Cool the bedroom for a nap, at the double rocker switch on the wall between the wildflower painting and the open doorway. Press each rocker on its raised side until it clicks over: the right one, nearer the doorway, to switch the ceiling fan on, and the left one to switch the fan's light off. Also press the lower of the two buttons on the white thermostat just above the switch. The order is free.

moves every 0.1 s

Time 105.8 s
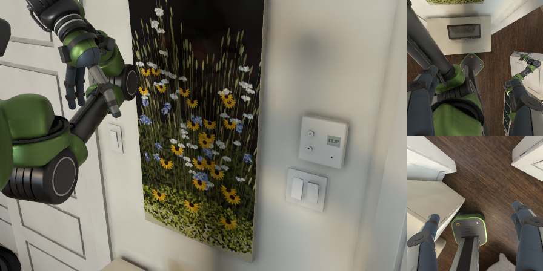C523 R567746345507599509516508402126t500425646i512574647m488574647e481679320 L447562445512599501574491433126t500575645i512426647m488426647e441568516

R499499499 L498499498t500499500i500501500m500501500
L502502501500501498500t500495500i500505500m500505500
L509505505501502496500
L519510511501503493500t500495500i500505500m500505500
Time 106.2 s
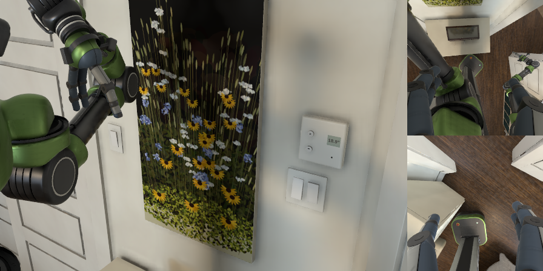C523 R567746345507599509516508402126t500425646i512574647m488574647e481679320 L448563446514599501573490433124t500571646i512430647m488430647e442570516

L528515516502504490500t500495500i500504500m500504500
L537519520502505486500t500495500i500505500m500505500
L543523524502506484500t500496500i500504500m500504500
L547525526503507482500t500496500i500504500m500504500
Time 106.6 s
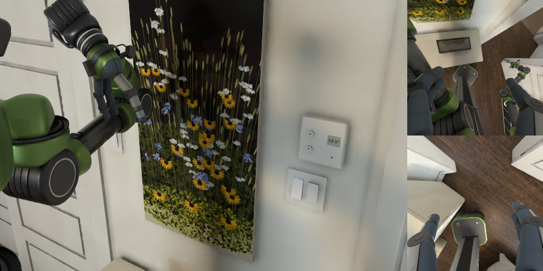C523 R568746345507599509516508402126t500425646i512574647m488574647e481679320 L462570454530595502566480427112t500565646i512436647m488436647e450584516

L549526526503507482500t500496500i500504500m500504500
L550526524503506482500t500496500i500504500m500504500
L551526522503506482500t500496500i500504500m500504500
L551527520504506483500t500496500i500504500m500504500
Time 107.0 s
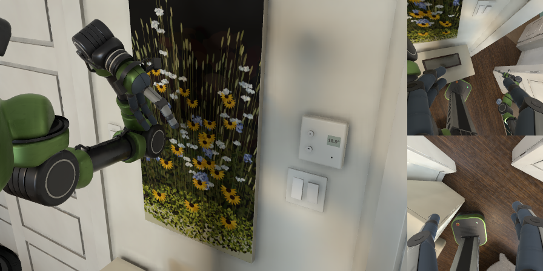C523 R567746345507599509516508402126t500425646i512574647m488574647e481679320 L481579463549587501555470422103t500560646i512441647m488441647e458609511

L551527519505506483500t500496500i500504500m500504500
L551528517505504484500t500496500i500504500m500504500
L550529515506503485500t500496500i500504500m500504500
L549531513507502486500t500496500i500504500m500504500
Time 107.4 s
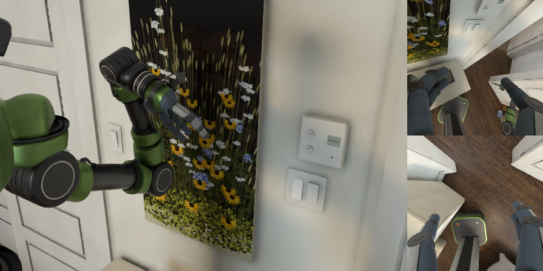C523 R568746345507599509516508402126t500425646i512574647m488574647e481679320 L499589470564577503545466417094t500556646i512445647m488445647e464633500

L549533511509502487500t500496500i500504500m500504500
R499500499 L548534508511501488500t500496500i500505500m500505500
L548535505513499490500t500496500i500505500m500505500
L546536502516498492500t500496500i500505500m500505500
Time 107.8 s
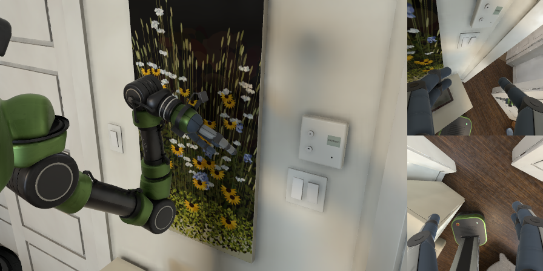C523 R567746345507599509516508402126t500425646i512574647m488574647e481679320 L516601474573567512540472413084t500551646i512450647m488450647e466652483

L545536499518498493500t500496500i500505500m500505500
L541532498519498495500t500496500i500505500m500505500
L537527498518497496500t500496500i500505500m500505500
L530519499516497497500t500496500i500505500m500505500
